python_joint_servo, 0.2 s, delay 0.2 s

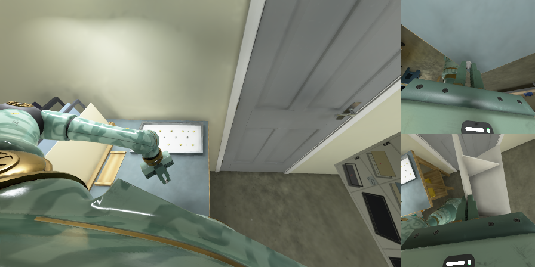R joints 50 114 -39 118 -87 81 -26, 324 -463 457, 39 19 -90, 26 -96 -9, 3. L joints 54 69 -96 125 91 -67 -51, 222 243 114, -19 -28 -94, 83 -56 0, 11. Torso joints 559. Base. Head 22 51. Camera 87 28 679, 58 24 -78, 37 -93 0
right.servo_j([0.876, 1.992, -0.684, 2.065, -1.522, 1.418, -0.455])
right.gripper.move(0.003)
left.servo_j([0.934, 1.211, -1.683, 2.190, 1.597, -1.170, -0.883])
left.gripper.move(0.011)
torso.move(0.559)
base.move(0.000, 0.000, 0.000)
head.move(0.384, 0.892)

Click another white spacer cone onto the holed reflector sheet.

right.servo_j([0.875, 1.993, -0.681, 2.066, -1.522, 1.419, -0.454])
right.gripper.move(0.000)
left.servo_j([0.972, 1.290, -1.619, 2.093, 1.717, -1.107, -0.829])
left.gripper.move(0.000)
